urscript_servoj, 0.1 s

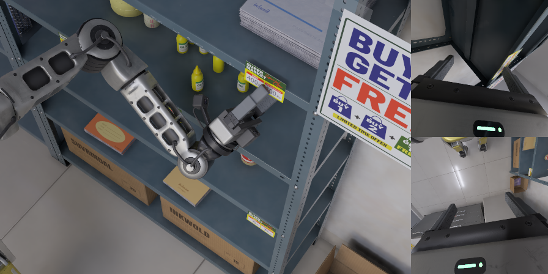R joints 155 4 -102 73 -26 104 -109, 278 32 1388, 0 0 -100, 0 100 0, 110. L joints 7 80 -35 93 -56 -97 13, 396 628 1180, 33 68 65, 0 -69 72, 110. Torso joints 487. Camera 702 21 2221, -29 38 -88, 80 60 0
servoj([2.7115, 0.0699, -1.7729, 1.2797, -0.4487, 1.8117, -1.9078]) # right
rq_move(0) # right
servoj([0.1148, 1.3961, -0.6114, 1.6304, -0.9711, -1.6872, 0.2198]) # left
rq_move(0) # left
set_torso([0.487])

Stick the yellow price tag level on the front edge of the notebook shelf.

servoj([2.7111, 0.0632, -1.7726, 1.2749, -0.4484, 1.8116, -1.9067]) # right
servoj([0.1089, 1.4298, -0.5632, 1.7502, -0.7736, -1.6949, 0.1987]) # left
